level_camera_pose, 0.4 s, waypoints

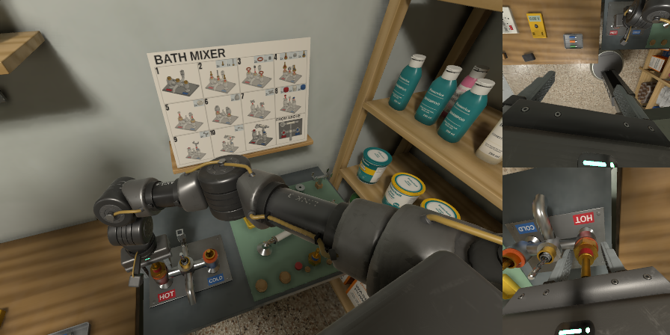R -267 669 287, 0 100 0, -92 0 -38, 53. L -401 237 104, 0 100 0, 100 0 7, 110. Base. Head -27 43. Camera 768, 0 69 73, 100 0 0
R433667322500600500408500462053 L400559276500600500600500507110 B500500500 E500500

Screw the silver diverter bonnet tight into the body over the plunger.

R434661322500600500423500437053 E501500
